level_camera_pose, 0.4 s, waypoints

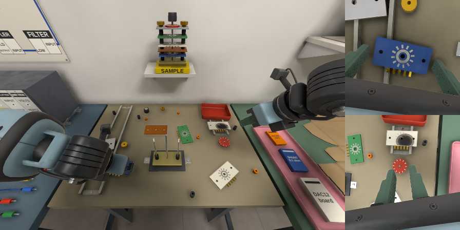R 241 285 275, -12 87 49, 96 -2 27, 24. L -196 415 196, -12 93 36, 98 17 -11, 110. Base. Head 0 43. Camera 443, 0 68 73, 100 0 0
R560571319488587549596498527024 L451604299488593536598517489110 B500500500 E500500

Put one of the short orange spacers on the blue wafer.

L451605299488593536598517489110
